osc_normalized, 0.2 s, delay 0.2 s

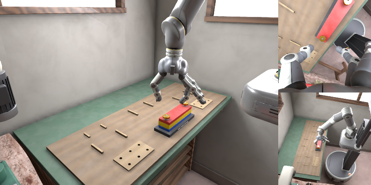R 426 134 183, 1 0 -100, -82 -58 -1, 72, tips 0 -48 175, 30 123 158, 0 47 178, -30 124 157. Base. Camera -1 708 516, 67 -62 -40, -68 -73 0

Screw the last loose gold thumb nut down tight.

[-0.012, -0.002, 0.039, 0.000, 0.000, 0.000, -0.04, 0.000, 0.000, 0.000, 0.000, 0.000, 0.000, 0.000, 0.000, 0.000, 0.000, 0.000, 0.000, 0.000, 0.000, 0.000]
